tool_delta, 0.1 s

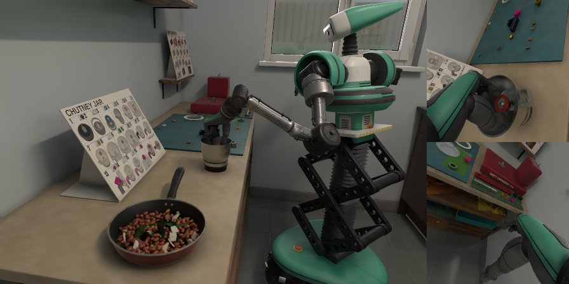R 575 284 1806, 0 100 -1, -86 0 50, 96, tips 15 -12 123, 21 106 124, 4 106 125, -13 107 122, -28 104 102. L 24 351 1017, -8 100 -5, 58 0 -81, 19, tips 15 -23 124, 15 -70 125, 7 -45 63, -10 -43 56, -22 -42 51. Base. Camera 1244, 1 32 95, 100 -3 0

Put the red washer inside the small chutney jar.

Rt500500500i500500500m500500500r500500500l500500500 L499500504501500500485t501490498i501510498m500500500r500501500l501500500 B500500500
